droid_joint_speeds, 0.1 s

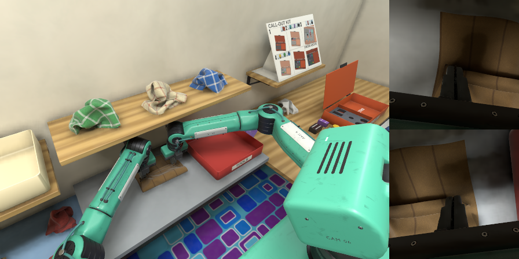R joints 93 19 -98 81 -99 77 -113, 699 -47 873, 24 -1 -97, -4 -100 0, 2. L joints 73 23 -67 83 62 -94 51, 709 104 870, 22 -2 -97, -4 -100 1, 2. Torso joints 545. Base. Camera 65 281 1605, 64 -46 -61, -59 -81 -1

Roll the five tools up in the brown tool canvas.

[-0.04, -0.09, 0.08, -0.32, 0.34, 0.21, -0.31, 1.00, 0.09, -0.22, 0.04, -0.52, 0.31, -0.27, -0.23, 0.99, 0.000, 0.000, 0.000, 0.00]
